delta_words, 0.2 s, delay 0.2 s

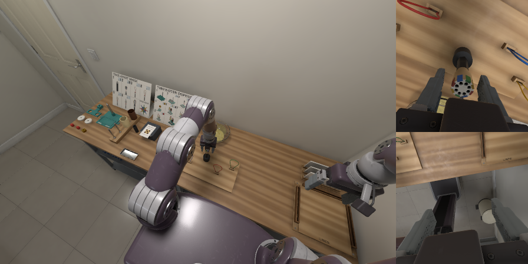R 403 486 141, 0 100 0, 91 0 -41, 94. L 61 834 503, 0 100 1, -98 -1 17, 56. Base. Head 24 52. Camera 977, 0 79 61, 100 0 0

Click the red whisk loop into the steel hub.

R away 1 L up 15 ccw 17 tipright 1 open 18 B500500500 E500500
